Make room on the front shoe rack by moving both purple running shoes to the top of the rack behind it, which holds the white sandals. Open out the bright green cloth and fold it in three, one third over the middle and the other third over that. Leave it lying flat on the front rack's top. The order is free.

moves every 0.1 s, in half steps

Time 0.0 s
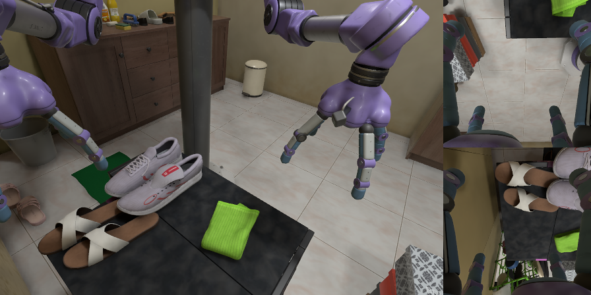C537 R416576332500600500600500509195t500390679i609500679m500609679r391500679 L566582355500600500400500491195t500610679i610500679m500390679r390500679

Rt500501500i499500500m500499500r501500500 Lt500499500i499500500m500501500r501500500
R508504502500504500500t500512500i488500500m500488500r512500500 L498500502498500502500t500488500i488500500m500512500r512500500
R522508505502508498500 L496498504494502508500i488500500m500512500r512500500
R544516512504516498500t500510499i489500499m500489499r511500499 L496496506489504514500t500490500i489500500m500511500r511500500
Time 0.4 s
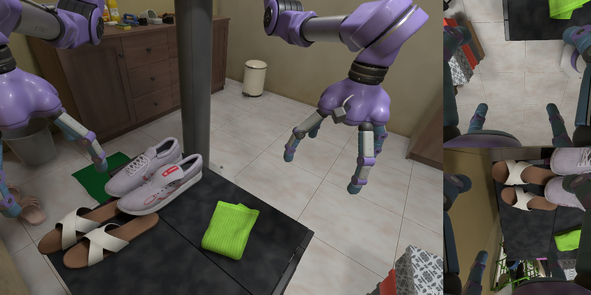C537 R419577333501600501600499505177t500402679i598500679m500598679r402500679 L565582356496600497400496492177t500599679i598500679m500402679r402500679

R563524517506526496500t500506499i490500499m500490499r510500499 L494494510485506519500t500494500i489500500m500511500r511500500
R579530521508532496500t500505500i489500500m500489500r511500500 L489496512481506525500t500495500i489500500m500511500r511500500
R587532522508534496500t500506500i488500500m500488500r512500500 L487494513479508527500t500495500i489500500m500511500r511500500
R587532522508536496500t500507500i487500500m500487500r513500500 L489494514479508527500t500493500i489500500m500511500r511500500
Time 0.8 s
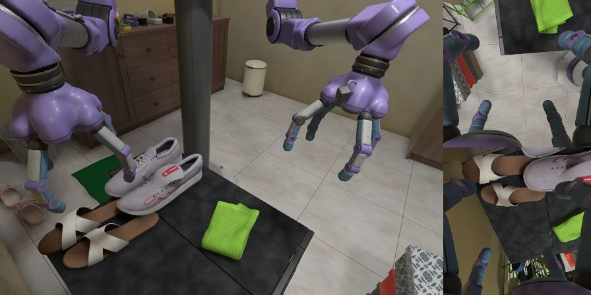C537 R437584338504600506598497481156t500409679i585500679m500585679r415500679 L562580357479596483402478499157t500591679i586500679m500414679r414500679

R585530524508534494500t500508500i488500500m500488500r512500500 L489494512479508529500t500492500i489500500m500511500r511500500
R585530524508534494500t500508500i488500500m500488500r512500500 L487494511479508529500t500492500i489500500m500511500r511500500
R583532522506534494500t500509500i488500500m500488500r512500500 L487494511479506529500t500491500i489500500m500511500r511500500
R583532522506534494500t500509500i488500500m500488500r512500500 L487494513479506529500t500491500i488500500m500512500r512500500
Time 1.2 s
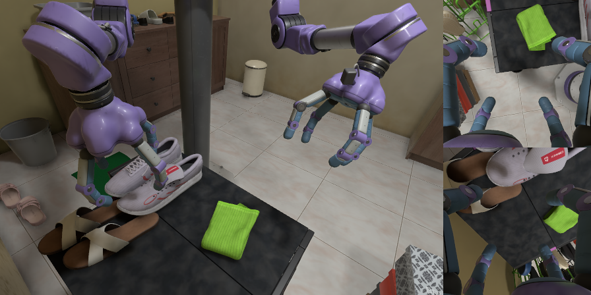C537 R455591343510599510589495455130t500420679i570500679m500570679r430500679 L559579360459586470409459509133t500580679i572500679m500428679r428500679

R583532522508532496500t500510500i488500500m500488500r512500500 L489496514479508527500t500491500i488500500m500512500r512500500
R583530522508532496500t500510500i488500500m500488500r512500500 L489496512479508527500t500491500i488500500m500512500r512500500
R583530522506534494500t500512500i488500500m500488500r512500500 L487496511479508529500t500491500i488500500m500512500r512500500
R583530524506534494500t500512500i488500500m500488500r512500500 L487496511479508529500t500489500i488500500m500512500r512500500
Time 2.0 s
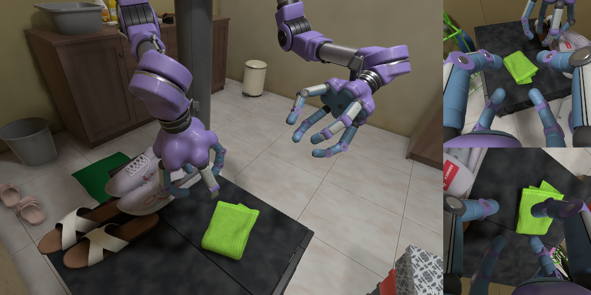C537 R491604352522597513556498417072t500449679i541500679m500541679r459500679 L552575364426550454434434536075t500553679i542500679m500458679r458500679

R571544519502530496500t500512500i495500500m500495500r505500500 L487496511479508527500t500487500i494500500m500506500r506500500
R551560514498522498500t500512500i495500500m500495500r505500500 L488496509479508527500t500487499i494500499m500506499r506500499
R528576509494512500500t500502500i498500499m500498499r502500499 L486496509479508527500t500497499
R510572504492506502500t500505498i487500496m500487496r513500496 L486498509479508527500t500494497i487500495m500513495r513500495
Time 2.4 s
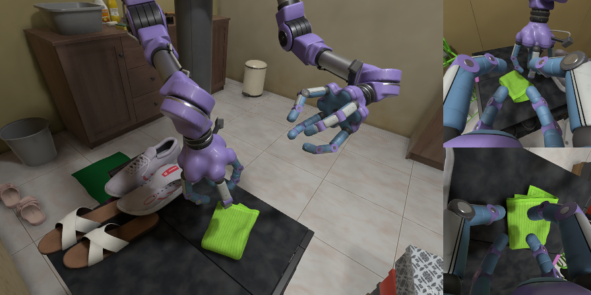C537 R501618355524597509544497410056t500460679i535500679m500535679r465500678 L549573366416526453450430550056t500541678i535500679m500465679r465500679

R502554502492502502500t500505500i499500500m500499500r501500500 L486496509481506525500t500496500i499500500m500501500r501500500
R500530500t500508498i492500497m500492497r508500497 L492498508485504517500t500497501
Rt500512495i486500493m500486493r514500493 L496498504494502508500t500499501
Rt500500501i504500502m500504502r496500502 Lt500498499i497500499m500503499r503500499
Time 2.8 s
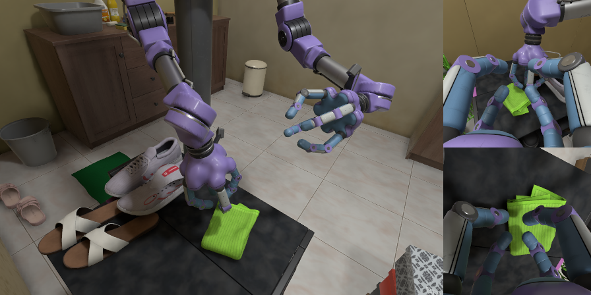C537 R501623355524597506544495410032t500471675i522500674m500522674r478500674 L547572367413513453458430557051t500537678i534500678m500466679r466500679

R500500500 Lt500492496i487500494m500513494r513500494
Ri512500505m500512505r488500505 L500502500t500498500i497500499m500503499r503500499
R500502500 L498502500498502504500t500496499i495500498m500505498r505500498
R500508500 L498500502496502508500t500495499i494500498m500506498r506500498
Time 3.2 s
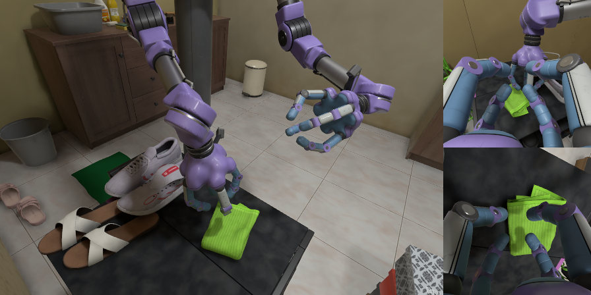C537 R501624355524597506544495410049t500466679i534500679m500534679r466500679 L547573368412511454460429559038t500532677i526500676m500474676r474500676

R502518500 L498498502496502506500t500502502i508500503m500492503r492500503
R502526500 Li510500504r490500504
R502532500
R502534500
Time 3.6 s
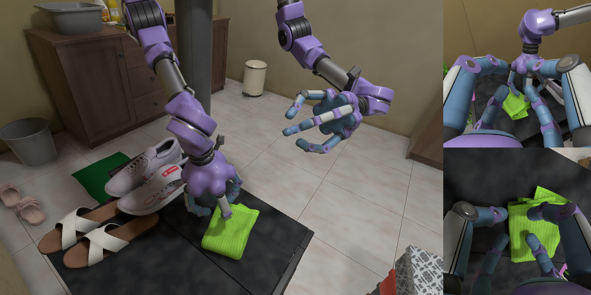C537 R502630355524597506544495410050t500465679i535500679m500535679r465500679 L547572368412509454462429560049t500534679i534500679m500466679r466500679

R502534502
R502532500
R502528500
R502518500
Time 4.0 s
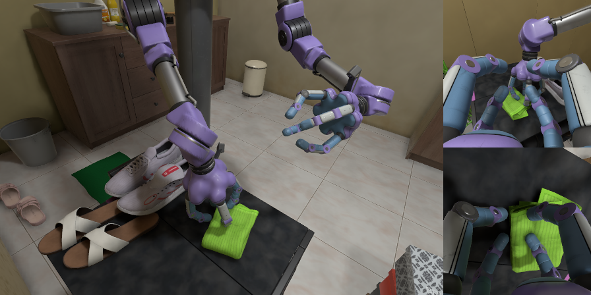C537 R502636355524597506544495410048t500465679i535500679m500534678r465500679 L547572368412509454462429560050t500535679i534500679m500465679r466500679

R500510502
hold
R500504502m500502501
Rt500501500i499500500r501500500
Rt500505500i495500500m500497501r505500500
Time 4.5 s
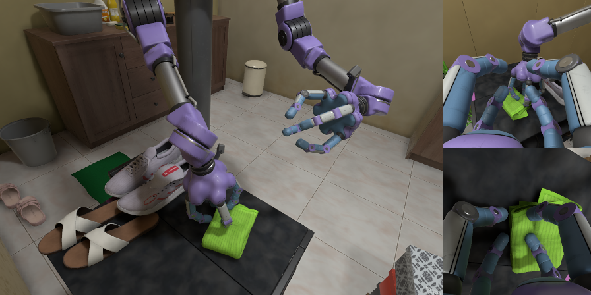C537 R502637355524597505544494410047t500466679i534500679m500533678r466500679 L547572368412509454462429560050t500535679i534500679m500465679r466500679

hold
Rt500505500i495500500m500497501r505500500
R500504504502500502500t500505500i494500500m500496501r506500500
Rt500505500i494500500m500495500r505500500
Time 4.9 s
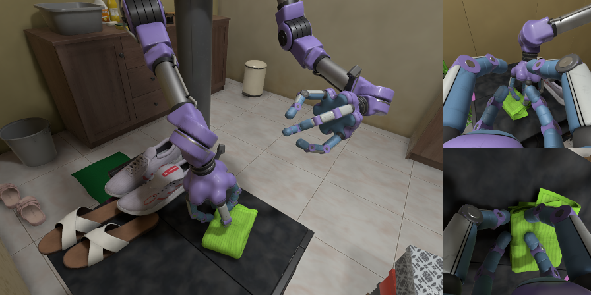C537 R502636355524597505544494410037t500473679i529499680m500530679r472500679 L547572368412509454462429560050t500535679i534500679m500465679r466500679

Rt500505500i494501500m500495500r506500500
R498506506t500505500i493501499m500499500r506500500
Rt500505500i493501499r506500500
Rt500505500i493500499r506500500
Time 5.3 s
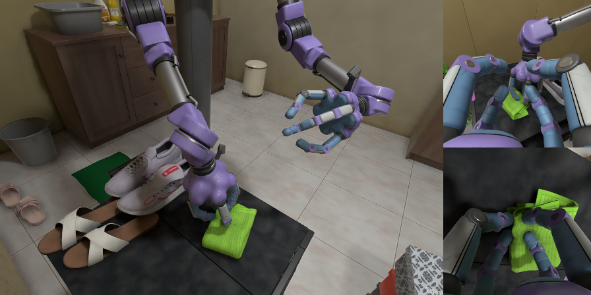C537 R502636355524597505544494410030t500479679i523500680m500529679r479500679 L547572368412509454462429560050t500535679i534500679m500465679r466500679

Rt500505499i493500499r506500499
Rt500506500i493500499r506500499
Rt500505500i493500499r506500500
Rt500505500i493500499r505500500
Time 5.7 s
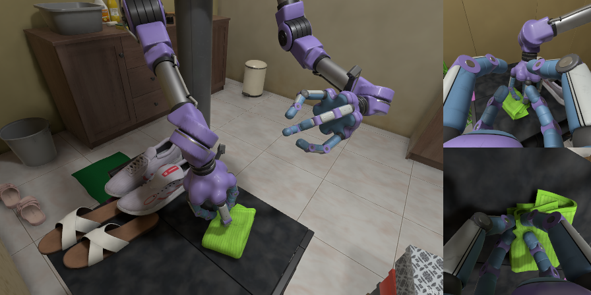C537 R502636355524597505544494410025t500484680i519501681m500529679r485500680 L547572368412509454462429560050t500535679i534500679m500465679r466500679

Rt500506499i492500498r506500499
Rt500507499i496499498r507500499
Rt500507499r508500499
Rt500502499r509500499
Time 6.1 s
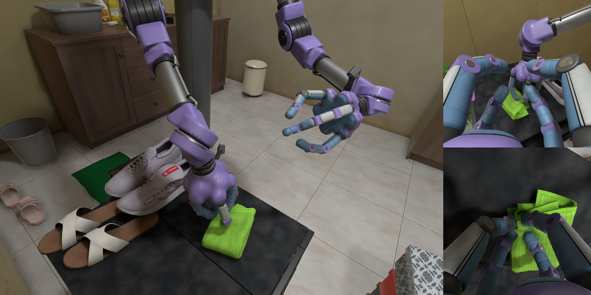C537 R502636355524597505544494410022t500487681i519502681m500529679r487501681 L547572368412509454462429560050t500535679i534500679m500465679r466500679

Rt500509495i486498494m500491496r512500493
Rt500519489i472498485m500477489r525499483
Rt500527482i461498474m500466480r535499472
Rt500527481i460497471m500469480r536498470
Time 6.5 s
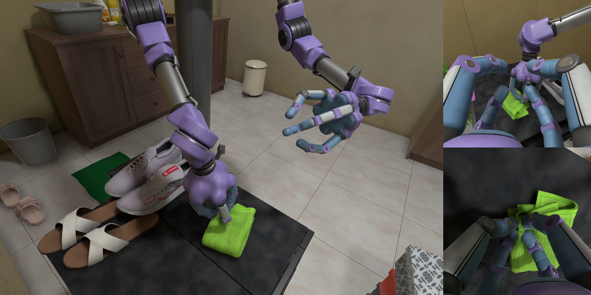C537 R502637355524597506544495410011t500491679i516504680m501521676r492502679 L547572368412509454462429560050t500535679i534500679m500465679r466500679

Rt500526482m499471481r535498472
Ri461496472
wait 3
R498494502
R498480502
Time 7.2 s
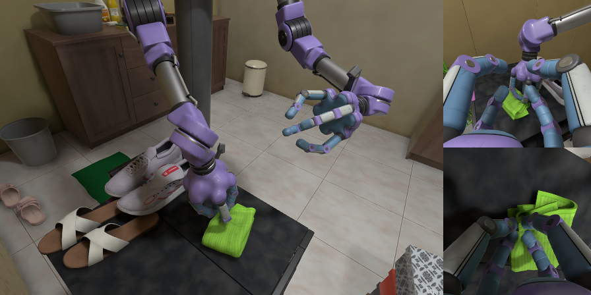C537 R502635355524597506544495410011t500491679i516504680m501521676r492502679 L547572368412509454462429560050t500535679i534500679m500465679r466500679

R498458502
R496436500
R490420500502500498500
R486410497
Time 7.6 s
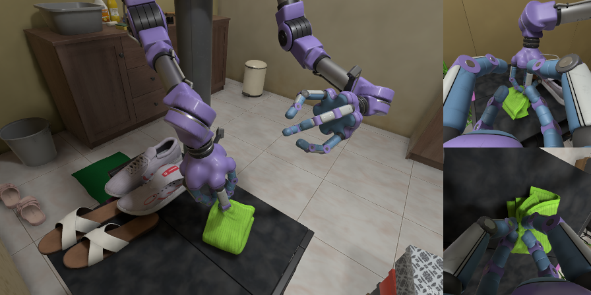C537 R501621355524597506544495410010t500491679i516505680m501521676r492502679 L547572368412509454462429560050t500535679i534500679m500465679r466500679

R482402495504498498500
R480398495506498498500
R478398497
R478396497504502498500
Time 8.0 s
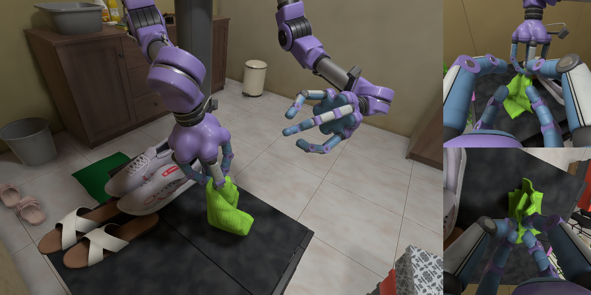C537 R496600355526596508544496410010t500491679i516505680m501521676r492502679 L547572368412509454462429560050t500535679i534500679m500465679r466500679

R480400497504508496500
R480406495502514496500
R480412497500520498500
R480414497500524498500
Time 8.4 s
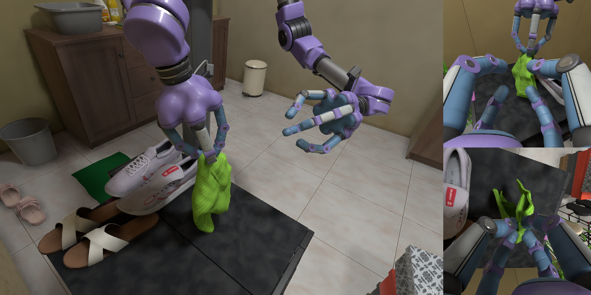C537 R492580354529596505532495406010t500491679i516504680m501521676r492502679 L547572368412509454462429560050t500535679i534500679m500465679r466500679

R482412499500526496500
R482412497500526496500
R482414497500526496500
R482418497498524496500
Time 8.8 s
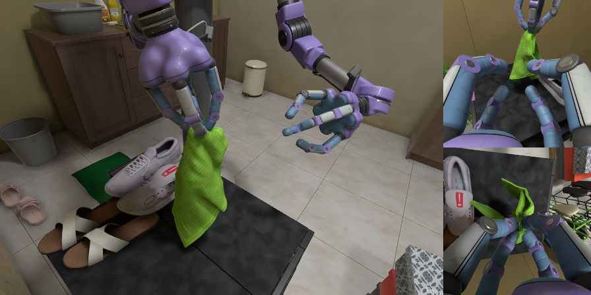C537 R488561353532595498514493401010t500491679i516504680m502521676r492502679 L547572368412509454462429560050t500535679i534500679m500465679r466500679

R486430499496518496500
R492442502494512494500
R498450500492508492500
R498458500492504490500
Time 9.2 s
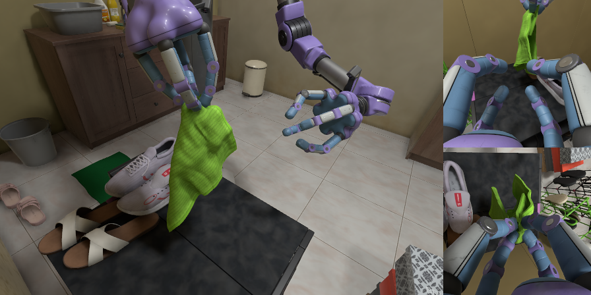C537 R487549353537592490505487401010t500491679i516505680m502521676r492503679 L547572368412509454462429560050t500535679i534500679m500465679r466500679

R500470500494502492500
R500482500496500496500
R502490500
hold
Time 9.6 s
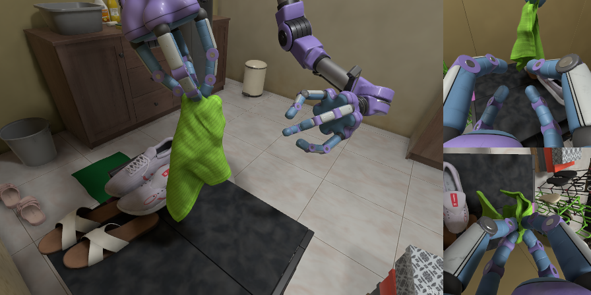C537 R487545353539591487504485401010t500491679i516505680m502521676r492503679 L547572368412509454462429560050t500535679i534500679m500465679r466500679

R500500500
hold
hold
hold
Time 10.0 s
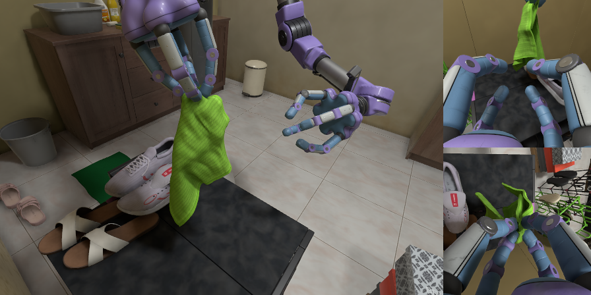C537 R487545353539591488504485401010t500491679i516505680m502521676r492503679 L547572368412509454462429560050t500535679i534500679m500465679r466500679

hold
hold
hold
hold
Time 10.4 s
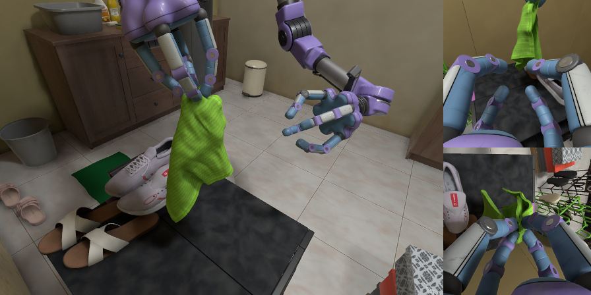C537 R487545353539591488504485401010t500491679i516505680m502521676r492503679 L547572368412509454462429560050t500535679i534500679m500465679r466500679

hold
hold
hold
hold
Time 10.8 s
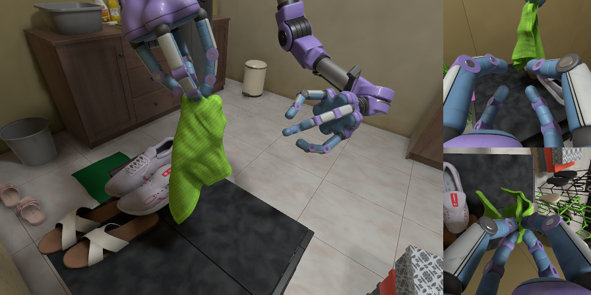C537 R487545353539591488504485401010t500491679i516505680m502521676r492503679 L547572368412509454462429560050t500535679i534500679m500465679r466500679

hold
hold
hold
hold
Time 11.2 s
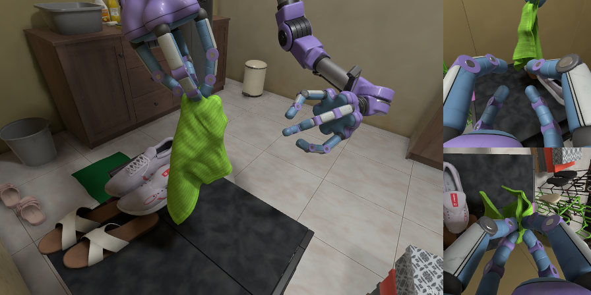C537 R487545353539591488504485401010t500491679i516505680m502521676r492503679 L547572368412509454462429560050t500535679i534500679m500465679r466500679

hold
hold
hold
hold
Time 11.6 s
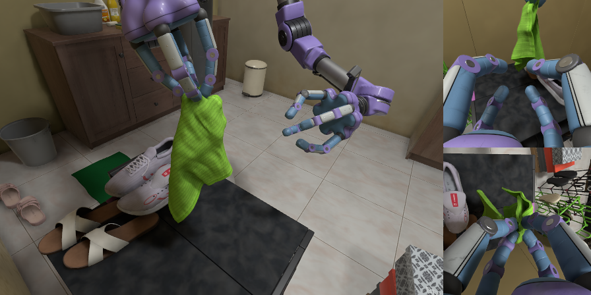C537 R487545353539591488504485401010t500491679i516505680m502521676r492503679 L547572368412509454462429560050t500535679i534500679m500465679r466500679

hold
hold
hold
hold
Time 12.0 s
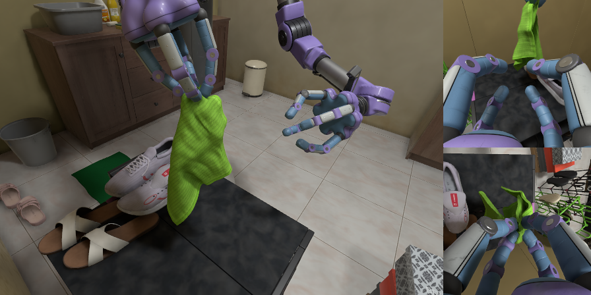C537 R487545353539591488504485401010t500491679i516505680m502521676r492503679 L547572368412509454462429560050t500535679i534500679m500465679r466500679

hold
hold
hold
hold
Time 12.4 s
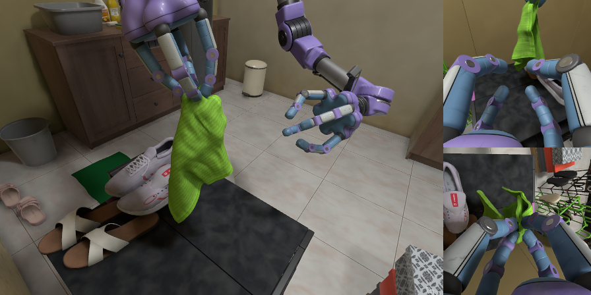C537 R487545353539591488504485401010t500491679i516505680m502521676r492503679 L547572368412509454462429560050t500535679i534500679m500465679r466500679

hold
hold
hold
hold
hold
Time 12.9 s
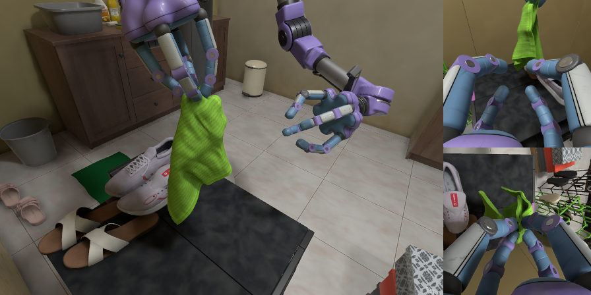C537 R487545353539591488504485401010t500491679i516505680m502521676r492503679 L547572368412509454462429560050t500535679i534500679m500465679r466500679

hold
hold
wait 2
R500500500502506498500 L486504497500498500500
R500500500504512498500 L468510493500496500500
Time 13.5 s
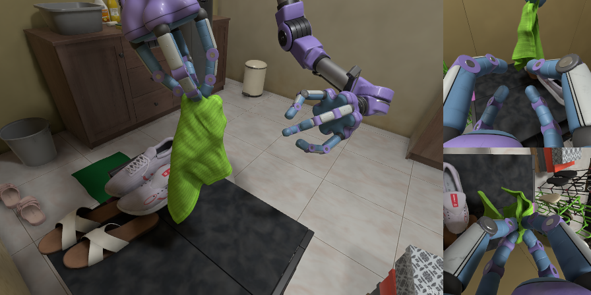C537 R487545353540591487502485401010t500491679i516505680m502521676r492503679 L546573368412509454461429559050t500535679i535500679m500465679r466500679

R498500500508520498500 L445516486500494500500
R500500500512528497500 L427520479500492500500
R500500500514532495500 L421522477500492500500
R500500500514532495500 L425522479500492500500
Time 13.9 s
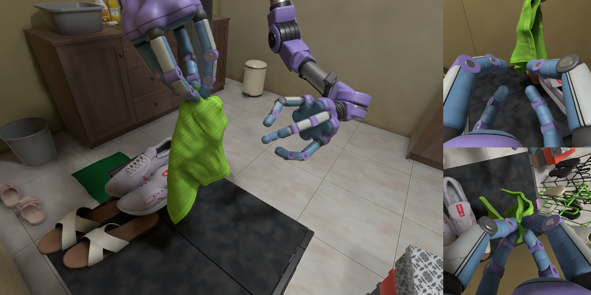C537 R487545353539591487483494402010t500491679i516504680m503521676r492503678 L531577363414509450459429558050t500535679i535500679m500465679r466500679

R500500500512532495500 L445518484500494500500
R500498500512532495500 L464510490500496500500
R500500500514530495500m497472482 L484504495
R500500500514530497500
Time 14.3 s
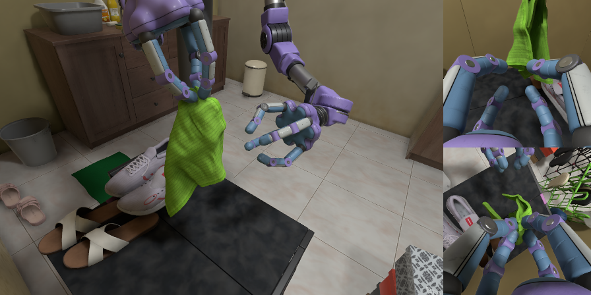C537 R487545353540591487461504408010t500491679i516504680m503521676r493503678 L523579361416509447457429556050t500535679i535500679m500465679r466500679

R500500500514532497500 L500500500
R500498500512532497500
R500500500512530495500
R500500502512528495500
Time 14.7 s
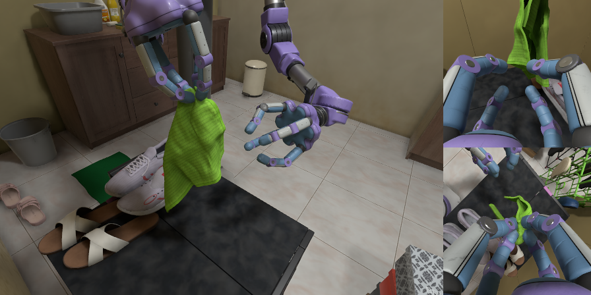C537 R487545353540591487441514421009t500491679i517504680m503520676r493503678 L523579361416509447457429556050t500535679i535500679m500465679r466500679

R500500500510522496500
R500500500506514498500
R500500500504508500500
hold
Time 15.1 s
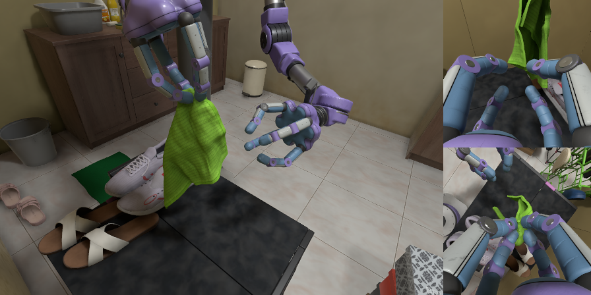C537 R487545353539591487432520429009t500491679i517504680m504520675r493503678 L523579361416509447457429556050t500535679i535500679m500465679r466500679

hold
hold
hold
hold
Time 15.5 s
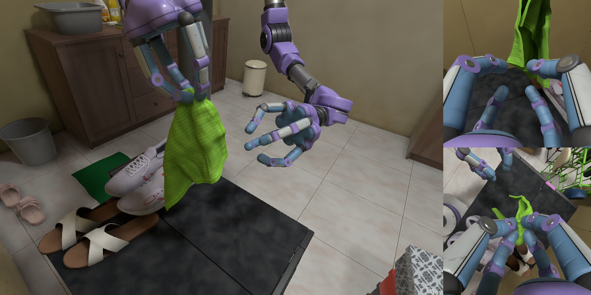C537 R487545353539591487432520429009t500491679i517504680m504520675r493503678 L523579361416509447457429556050t500535679i535500679m500465679r466500679

hold
hold
hold
hold
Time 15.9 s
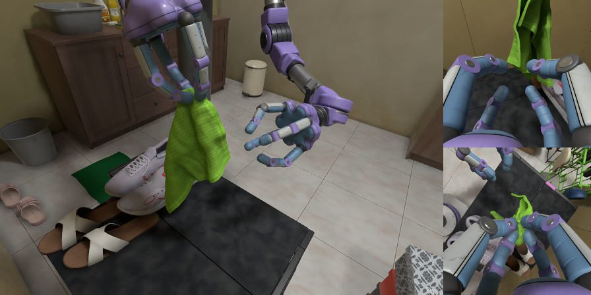C537 R487545353539591487432520429009t500491679i517504680m504520675r493503678 L523579361416509447457429556050t500535679i535500679m500465679r466500679

hold
hold
hold
hold
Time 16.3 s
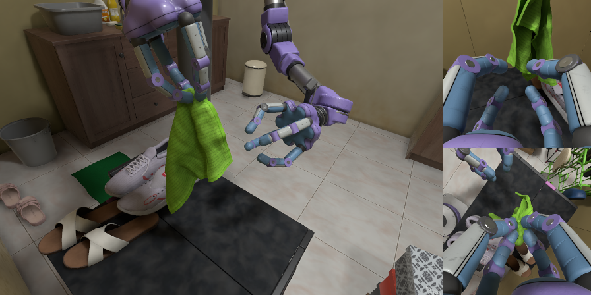C537 R487545353539591487432520429009t500491679i517504680m504520675r493503678 L523579361416509447457429556050t500535679i535500679m500465679r466500679

hold
hold
hold
hold
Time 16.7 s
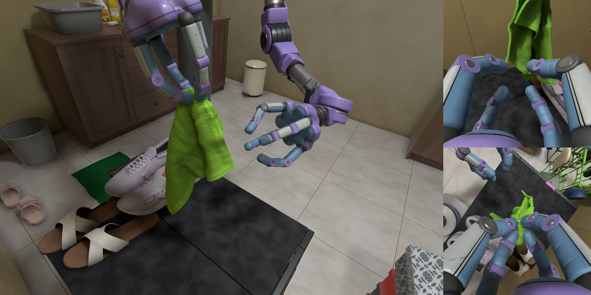C537 R487545353539591487432520429009t500491679i517504680m504520675r493503678 L523579361416509447457429556050t500535679i535500679m500465679r466500679

hold
hold
hold
hold
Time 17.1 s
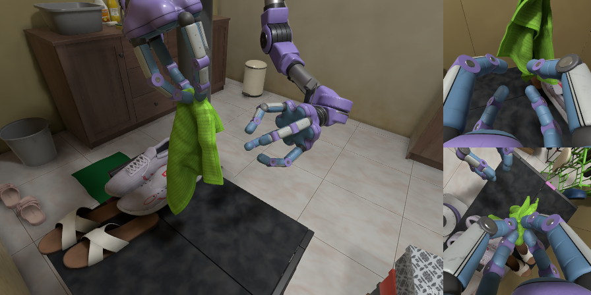C537 R487545353539591487432520429009t500491679i517504680m504520675r493503678 L523579361416509447457429556050t500535679i535500679m500465679r466500679

hold
hold
hold
hold
